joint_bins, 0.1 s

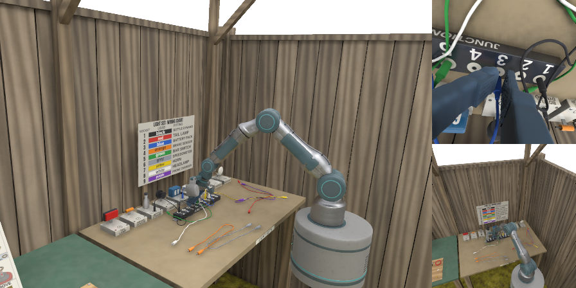R joints -12 44 95 3 17 16, 707 143 897, 40 10 -91, 8 99 14, 10. Torso joints 188. Base. Camera -196 1503 1619, 48 -85 -23, -87 -50 5

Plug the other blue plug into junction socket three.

128 129 126 129 130 126 16 128 128 128 128
